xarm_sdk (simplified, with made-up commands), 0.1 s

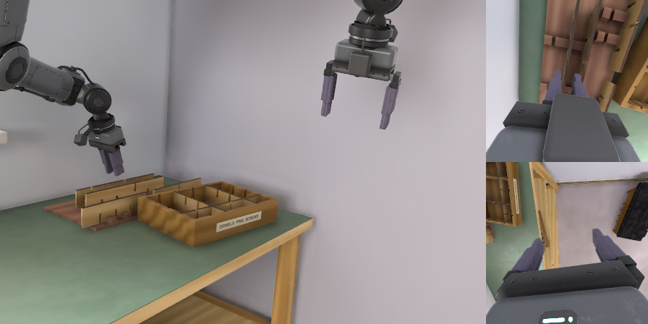R 520 -38 336, 12 19 -97, 56 -82 -9, 94. L 288 618 87, 29 13 -95, 41 -91 0, 24. Base. Camera -81 -644 420, 52 83 -22, 86 -51 8
right.set_servo_cartesian([520.2, -37.6, 336.1, -174.8, -11.8, 33.3])
right.set_gripper_position(850)
left.set_servo_cartesian([288.4, 618.1, 87.0, 179.7, -18.7, 24.1])
left.set_gripper_position(216)
base.move(0.0, 0.0, 0.0)

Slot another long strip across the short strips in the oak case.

left.set_servo_cartesian([288.4, 618.1, 84.0, 179.7, -18.7, 24.1])
base.move(0.0, 0.1, 0.0)
